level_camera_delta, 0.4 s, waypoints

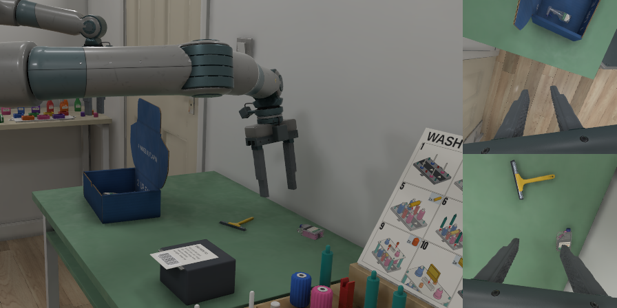R 134 410 1341, 17 98 -10, 82 -8 56, 77. L -421 306 1761, 0 100 0, -55 0 -84, 40. Base. Camera 1298, 1 24 97, 100 -4 0

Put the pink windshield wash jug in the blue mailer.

R586560520494475493504 L500500500 B500500500
